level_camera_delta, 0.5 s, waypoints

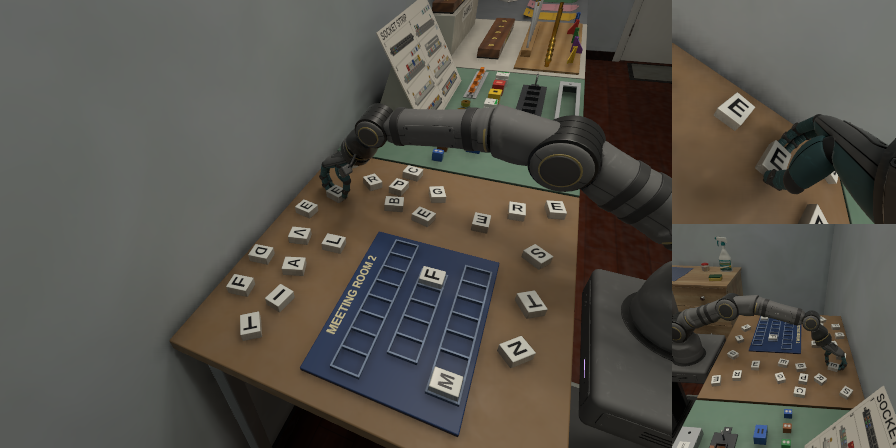R -31 535 742, 0 100 0, -70 0 71, 34, tips 12 17 104, 19 63 105, 4 64 105. Base. Camera 556, -4 65 76, 100 6 0

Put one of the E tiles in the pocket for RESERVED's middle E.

R512461440501492498485t503524493i499484496m500490498 B500500500
